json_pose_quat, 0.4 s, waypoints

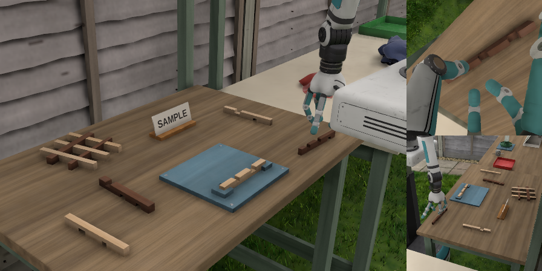R 414 -225 932, 0 0 -100, 100 0 0, 34, tips 0 -25 147, 111 -36 131, 15 20 146, -14 20 146, -111 -36 131. Base. Camera -234 963 1489, 62 -66 -42, -72 -69 2
{"arm": {"position": [0.414, -0.225, 0.932], "rotation": [0.002, -0.709, -0.706, -0.001], "gripper": 0.034, "thumb": [0.000, -0.025, 0.147], "index": [0.111, -0.036, 0.131], "middle": [0.015, 0.020, 0.146], "ring": [-0.014, 0.020, 0.146], "little": [-0.111, -0.036, 0.131]}, "base": [0.000, 0.000, 0.000]}

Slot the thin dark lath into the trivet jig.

{"arm": {"position": [0.414, -0.225, 0.882], "thumb": [0.000, -0.026, 0.146], "index": [0.114, -0.037, 0.128], "little": [-0.112, -0.036, 0.130]}}
